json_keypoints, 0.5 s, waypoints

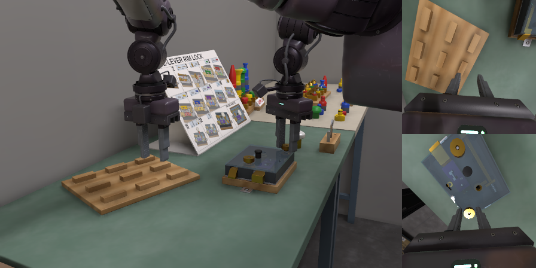R 337 -19 917, 1 0 -100, 99 -14 1, 32. L 446 297 943, 0 -1 -100, -93 -37 1, 39. Base. Camera -214 708 1208, 74 -61 -28, -64 -77 -2
{"right": {"points": [336.1, -18.6, 1037.1, 311.3, -15.3, 916.8, 363.2, -22.3, 917.3]}, "left": {"points": [446.4, 297.8, 1062.7, 418.7, 285.9, 942.9, 473.4, 307.9, 942.5]}, "base": [0.0, 0.0, 0.000]}

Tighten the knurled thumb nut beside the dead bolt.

{"right": {"points": [336.0, -19.0, 1036.9, 323.3, -40.8, 916.8, 349.9, 4.3, 917.1]}, "left": {"points": [446.3, 297.6, 1062.8, 418.6, 285.9, 943.0, 473.4, 307.8, 942.7]}, "base": [-0.1, 0.0, 0.000]}
